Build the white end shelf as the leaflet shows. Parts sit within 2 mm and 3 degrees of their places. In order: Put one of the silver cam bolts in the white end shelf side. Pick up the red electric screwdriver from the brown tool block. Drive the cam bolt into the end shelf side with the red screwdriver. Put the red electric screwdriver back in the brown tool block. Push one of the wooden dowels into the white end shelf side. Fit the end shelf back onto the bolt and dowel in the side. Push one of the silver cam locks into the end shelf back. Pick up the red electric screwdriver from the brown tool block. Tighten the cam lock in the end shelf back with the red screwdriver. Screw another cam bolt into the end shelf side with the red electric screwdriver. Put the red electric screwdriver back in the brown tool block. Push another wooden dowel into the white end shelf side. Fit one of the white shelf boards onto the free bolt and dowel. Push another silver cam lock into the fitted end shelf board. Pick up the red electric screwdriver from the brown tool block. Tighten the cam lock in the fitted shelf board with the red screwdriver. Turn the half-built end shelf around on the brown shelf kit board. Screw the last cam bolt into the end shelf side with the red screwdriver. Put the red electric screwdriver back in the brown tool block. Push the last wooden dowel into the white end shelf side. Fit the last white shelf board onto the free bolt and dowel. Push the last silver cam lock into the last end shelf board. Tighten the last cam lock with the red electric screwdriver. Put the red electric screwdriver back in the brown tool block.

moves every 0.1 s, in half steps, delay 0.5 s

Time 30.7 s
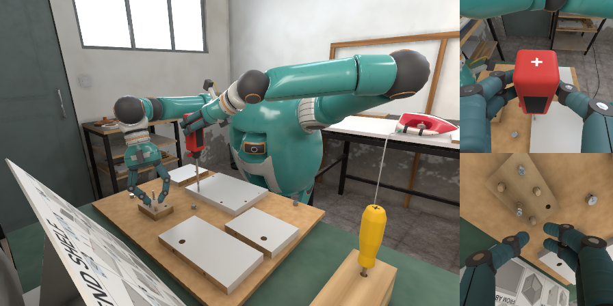C519 R447576392519597483596486526017t500482645i512517647m488516646e423530475 L474537418433550555564502577035t500526645i512473646m488474646e587503381

Lt500468486i500525492
hold
L502520502
hold
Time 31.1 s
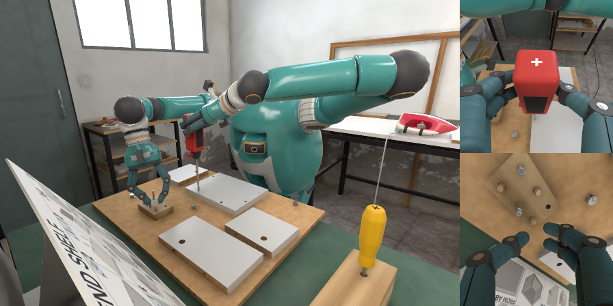C519 R447576392519597483596486526017t500482645i512517647m488516646e423530475 L474537418433550555564502577035t500526645i512473646m488474646e587503381

L500520500
L500520500
hold
hold
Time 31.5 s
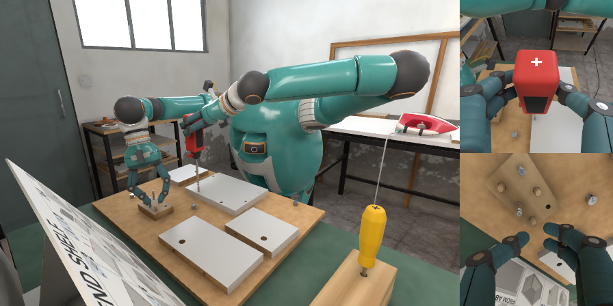C519 R447576392519597483596486526017t500482645i512517647m488516646e423530475 L474537418433550555564502577035t500526645i512473646m488474646e587503381

hold
hold
hold
hold
